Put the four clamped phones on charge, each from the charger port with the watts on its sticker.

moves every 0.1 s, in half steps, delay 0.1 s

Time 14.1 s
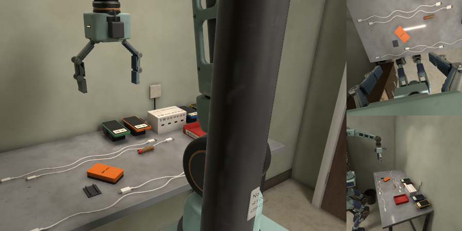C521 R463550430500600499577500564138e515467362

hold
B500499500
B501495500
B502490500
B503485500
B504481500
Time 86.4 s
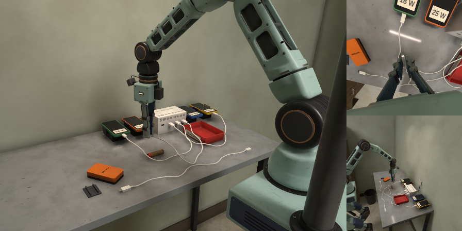C521 R483604486500600500542500591011e538485438

R502502564500538500500
R501508562500538500500
R497514558501536501500
R493520551501532501500
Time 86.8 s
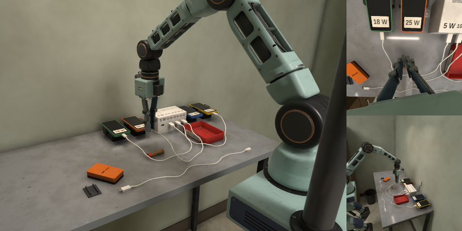C521 R483605501500600500568500573011e534493446

R490524539501528501500
R492524527500522500500
R491522517501516499500
R491518511
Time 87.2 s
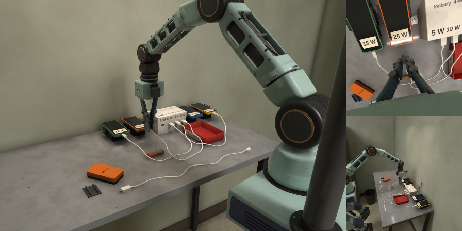C521 R481610508500600500580500560011e531498449

R494514508501502501500
hold
hold
hold
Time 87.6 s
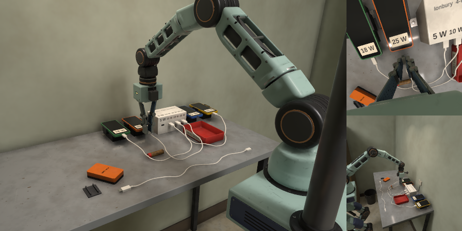C521 R480613510500600500582500557011e529501450

hold
hold
R497502508
R495504515
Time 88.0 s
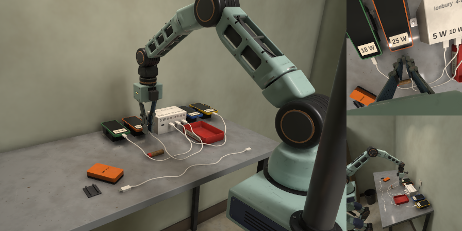C521 R480612510500600500582500557011e529500450

R495506518
R494502514
R491500511
R491500508
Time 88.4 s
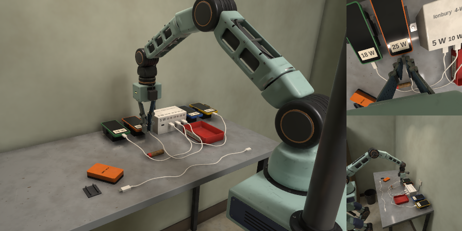C521 R478613514500600500582500557011e528504453

R491500511
R490502515
R487502521
R484502523
